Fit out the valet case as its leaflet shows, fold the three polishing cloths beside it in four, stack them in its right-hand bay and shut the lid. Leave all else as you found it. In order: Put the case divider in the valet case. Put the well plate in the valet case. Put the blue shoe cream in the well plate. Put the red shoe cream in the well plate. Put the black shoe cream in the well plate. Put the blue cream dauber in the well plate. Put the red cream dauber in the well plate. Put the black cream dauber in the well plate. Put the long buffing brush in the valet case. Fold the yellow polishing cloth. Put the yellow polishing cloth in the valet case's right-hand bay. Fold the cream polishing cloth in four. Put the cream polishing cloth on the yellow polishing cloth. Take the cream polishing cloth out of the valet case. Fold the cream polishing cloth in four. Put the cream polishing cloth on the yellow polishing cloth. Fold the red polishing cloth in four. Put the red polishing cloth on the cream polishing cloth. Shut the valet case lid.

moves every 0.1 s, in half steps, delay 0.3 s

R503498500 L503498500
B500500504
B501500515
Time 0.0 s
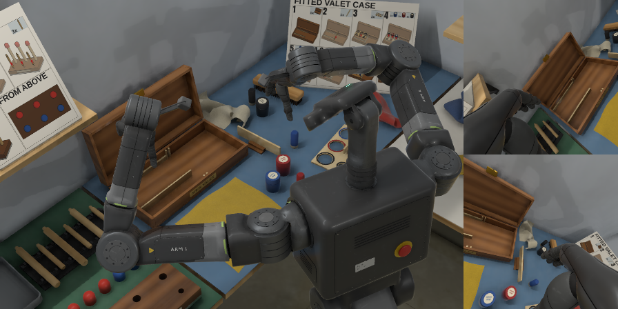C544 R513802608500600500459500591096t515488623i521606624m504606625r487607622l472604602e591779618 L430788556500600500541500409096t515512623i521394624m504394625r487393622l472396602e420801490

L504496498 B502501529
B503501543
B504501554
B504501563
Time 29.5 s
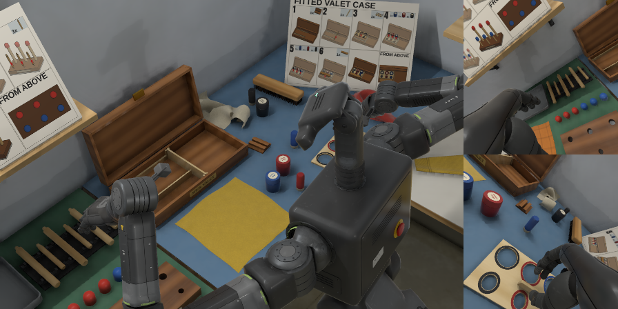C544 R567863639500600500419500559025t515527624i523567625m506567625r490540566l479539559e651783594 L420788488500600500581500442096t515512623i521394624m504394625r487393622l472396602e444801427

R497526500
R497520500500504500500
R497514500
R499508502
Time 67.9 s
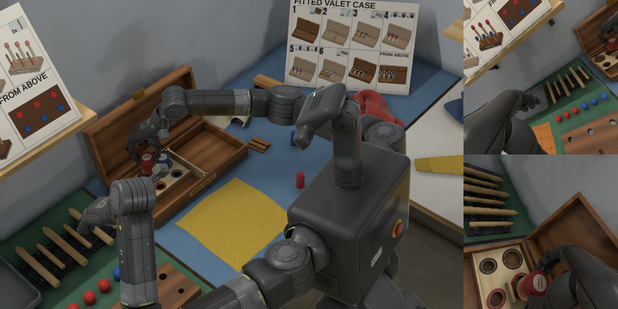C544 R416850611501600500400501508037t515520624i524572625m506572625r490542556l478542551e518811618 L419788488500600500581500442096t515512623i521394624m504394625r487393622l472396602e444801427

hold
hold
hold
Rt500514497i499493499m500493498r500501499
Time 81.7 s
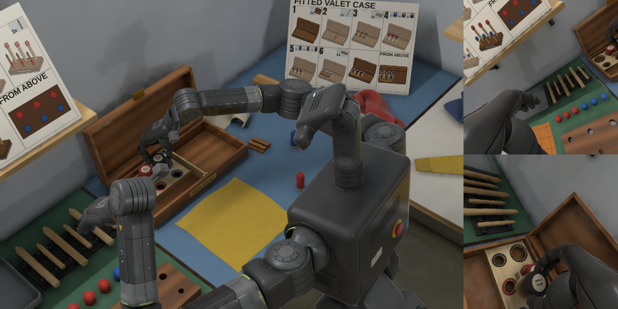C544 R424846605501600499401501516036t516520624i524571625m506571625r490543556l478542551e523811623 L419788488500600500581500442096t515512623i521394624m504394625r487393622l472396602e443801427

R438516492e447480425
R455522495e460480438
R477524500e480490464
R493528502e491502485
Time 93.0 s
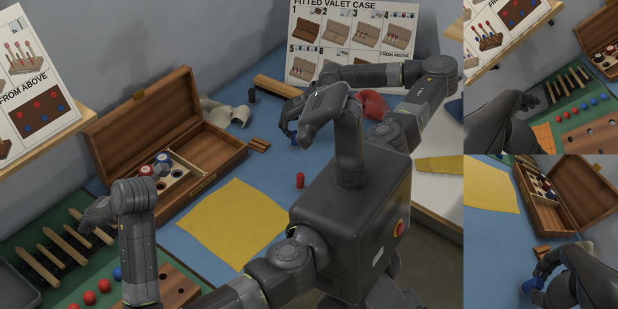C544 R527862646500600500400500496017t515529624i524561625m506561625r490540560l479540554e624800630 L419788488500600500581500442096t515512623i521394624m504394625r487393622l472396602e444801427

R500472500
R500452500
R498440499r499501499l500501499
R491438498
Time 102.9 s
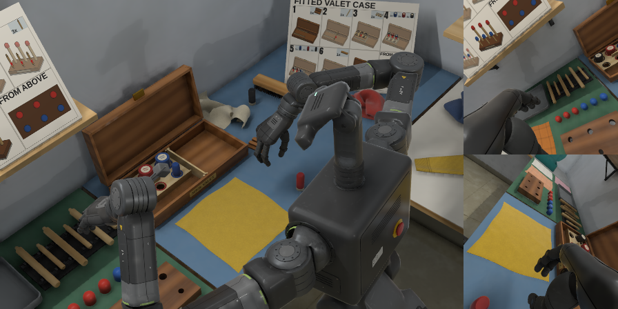C544 R511848604499600500416500446035t515522624i524572626m506572626r490540566l478539559e603804640 L419788488500600500581500442096t515512623i521394624m504394625r487393622l472396602e444801427

R544540489
R522552494500496500500
R507550501
R502538501
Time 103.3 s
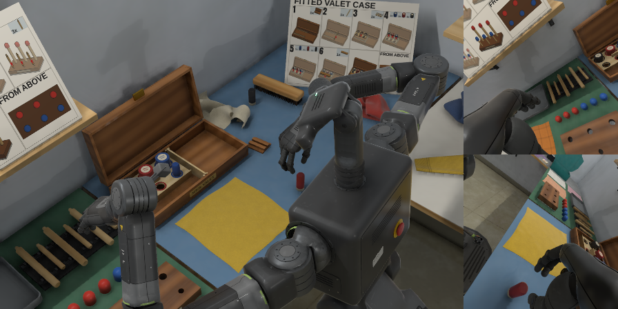C544 R527852600500600500422500438035t515522624i524572626m506572626r490540566l478539559e618802633 L419788488500600500581500442096t515512623i521394624m504394625r487393622l472396602e444801427

R500520500
R500506500
R500500500
hold
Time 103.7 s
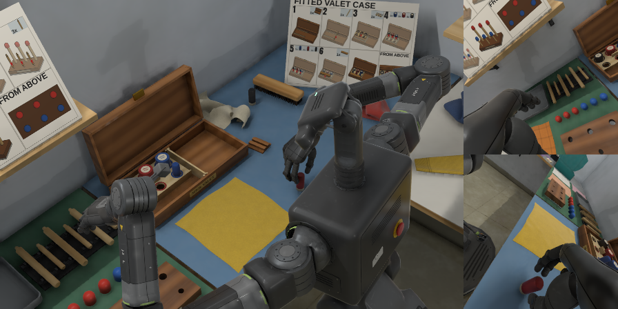C544 R528862600500600500423500437035t515522624i524572626m506572626r490540566l478539559e620802632 L419788488500600500581500442096t515512623i521394624m504394625r487393622l472396602e444801427

hold
hold
hold
R497500500
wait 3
Rt500505500i500494500m500494500
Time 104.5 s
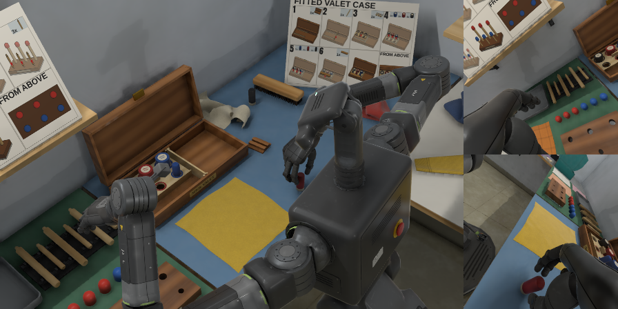C544 R528862600500600500423500437035t515522624i524572626m506572626r490540566l478539559e620802632 L419788488500600500581500442096t515512623i521394624m504394625r487393622l472396602e444801427

hold
Rt500505500i500493500m500494500
Rt500504500i499493500m500494500
Rt500504500i499493500m500494500
Rt500504500i500493499m500494499
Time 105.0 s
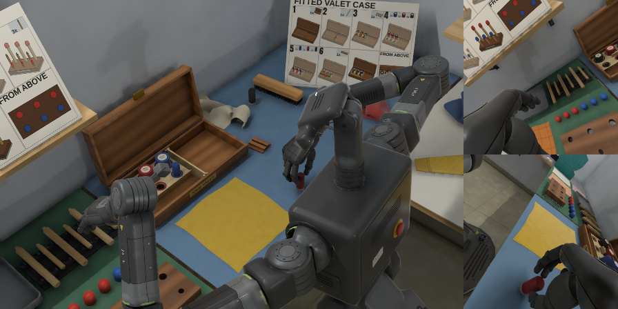C544 R528862600500600500423500437027t515525624i524567626m506568626r490540566l478539559e620802632 L419788488500600500581500442096t515512623i521394624m504394625r487393622l472396602e444801427

Rt500501499i500498499m500499499
Rt501506499i500497499m500498499r500500499
Rt501511497i499496498m500497498r500500497l501500498
Rt501513497i499494498m500495498
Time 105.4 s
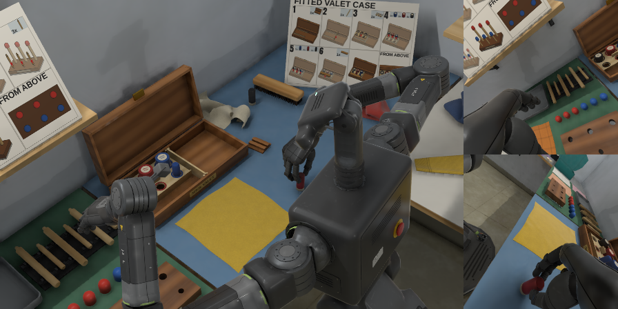C544 R528862600500600500423500437019t515528625i524561626m506562626r490540566l478539559e620802632 L419788488500600500581500442096t515512623i521394624m504394625r487393622l472396602e444801427

Rr500500497l501500497
Rt501512497i499493498m499494498r500500497
Rl501500498
Rr500500497l500500498
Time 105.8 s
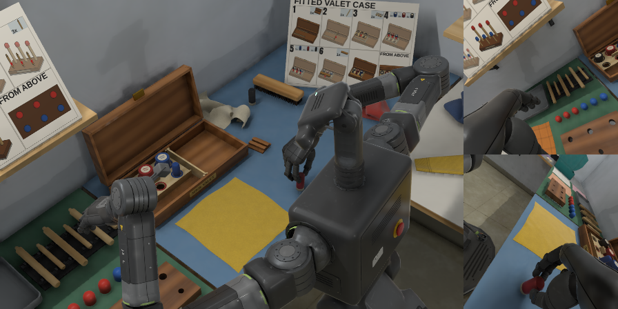C544 R528862600500600500423500437017t515529624i524561625m507562625r490540563l479540558e620802632 L419788488500600500581500442096t515512623i521394624m504394625r487393622l472396602e444801427

hold
R499496502r500501497l500500498
R499486502
R500472500r500501498l500501498
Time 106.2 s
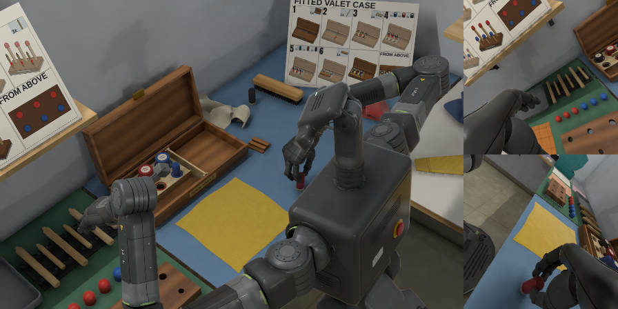C544 R528862600500600500423500437017t515529624i525560625m506561625r490540560l479540555e620802632 L419788488500600500581500442096t515512623i521394624m504394625r487393622l472396602e444801427

R500456500
R497444500
R489442501500502500500r499501499l500501499
R476448501498506499500
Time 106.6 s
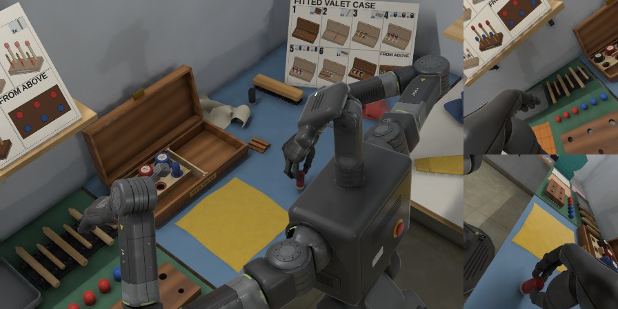C544 R528860600500600500423500437017t515529624i525560625m506561625r490541558l479540553e620802632 L419788488500600500581500442096t515512623i521394624m504394625r487393622l472396602e444801427

R457464507498510499500
R440478509500512500500
R429488510500512500500e428508533
R424494509500514500500
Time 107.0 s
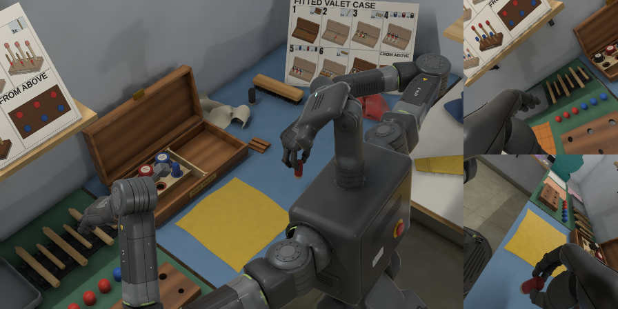C544 R526848600500600500421500438017t515529624i525560625m506561625r490542556l478541551e618801633 L419788488500600500581500442096t515512623i521394624m504394625r487393622l472396602e444801427

R421494509502516501500
R424496509502516501500
R423494511500516500500
R424494509500516500500
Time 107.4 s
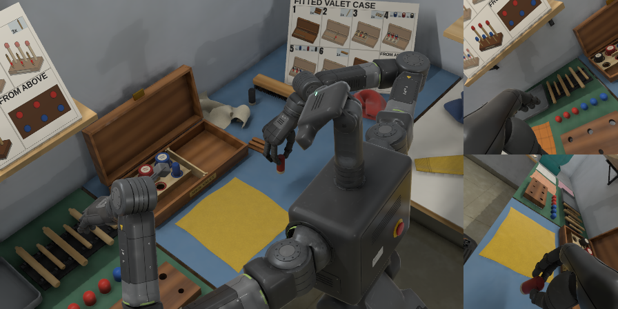C544 R511845602500600500416500446017t515529624i525560625m506561625r490542556l478541551e604803640 L419788488500600500581500442096t515512623i521394624m504394625r487393622l472396602e444801427

R424496509502516501500t502513497i498493498m500496499r500501499
R424496509502514501500e431498507
R425494508502514501500
R424494506502516501500
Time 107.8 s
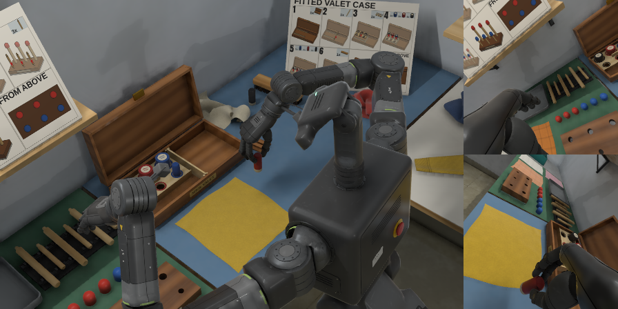C544 R495845604501600500410500456017t515529624i525560625m506561625r490542556l478541551e588805644 L419788488500600500581500442096t515512623i521394624m504394625r487393622l472396602e444801427

R425496502499516502500
R426496498499516502500
R424498493502516501500
R425498492502514501500
